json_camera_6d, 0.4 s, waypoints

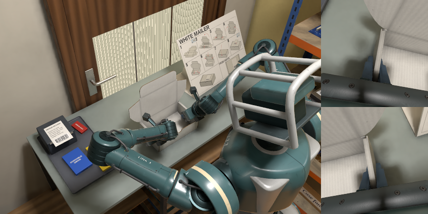R 113 37 1416, -36 22 90, 79 -43 43, 9. L -50 127 1318, -38 19 90, 79 -44 43, 10. Base. Camera 1059, 1 -70 -72
{"right": {"position": [0.113, 0.037, 1.416], "rotation": [-0.487, -0.873, 0.018, 0.794, -0.434, 0.426], "gripper": 0.009}, "left": {"position": [-0.050, 0.127, 1.318], "rotation": [-0.482, -0.876, -0.014, 0.790, -0.441, 0.426], "gripper": 0.010}, "base": [0.000, 0.000, 0.000]}

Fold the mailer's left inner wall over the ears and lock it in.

{"right": {"position": [0.113, 0.043, 1.424], "rotation": [-0.485, -0.874, 0.011, 0.794, -0.435, 0.424], "gripper": 0.008}, "left": {"position": [-0.050, 0.143, 1.337], "rotation": [-0.489, -0.872, 0.004, 0.793, -0.443, 0.418], "gripper": 0.008}, "base": [0.000, 0.000, -0.001]}
